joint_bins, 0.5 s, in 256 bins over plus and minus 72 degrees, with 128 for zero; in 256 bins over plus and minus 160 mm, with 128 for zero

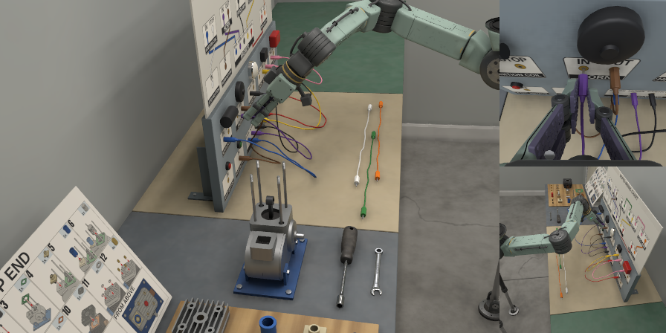R joints 25 107 -87 97 67 -78 76, 856 227 172, 67 2 -74, 2 -100 0, 12. Torso joints 611. Base. Camera 513 1501 812, 24 -82 -52, -97 -23 -8

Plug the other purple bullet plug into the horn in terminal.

127 128 127 127 127 128 128 1 128 128 128 128
